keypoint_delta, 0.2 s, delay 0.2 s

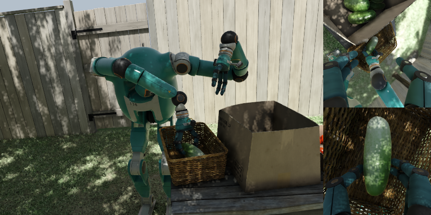R 76 487 920, 9 94 -34, -84 -11 -53, 59, tips 0 -39 145, 12 39 147, -12 36 146. L 220 223 961, -36 84 -42, -40 -54 -74, 88, tips 0 53 145, 12 -52 146, -12 -52 146. Camera 1207, -3 29 96, 100 10 0

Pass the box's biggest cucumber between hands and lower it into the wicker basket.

R497455508516502509484498489t500491500i500508500m500510500 Lt500500500i500500500m500500500
